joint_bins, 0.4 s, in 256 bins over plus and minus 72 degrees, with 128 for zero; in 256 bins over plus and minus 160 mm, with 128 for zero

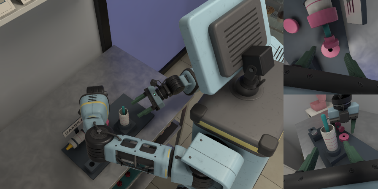R joints 34 26 -56 119 30 -43 9, 396 54 146, 47 80 -38, 86 -51 1, 66. L joints 92 23 -108 71 -87 69 -77, 533 157 62, 0 -1 -100, 82 -57 1, 74. Torso joints 519. Base. Camera -29 592 1182, 35 -48 -80, -81 -58 -1

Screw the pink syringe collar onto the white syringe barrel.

126 127 128 125 127 133 127 153 127 128 128 127 128 127 128 173 128 128 128 128
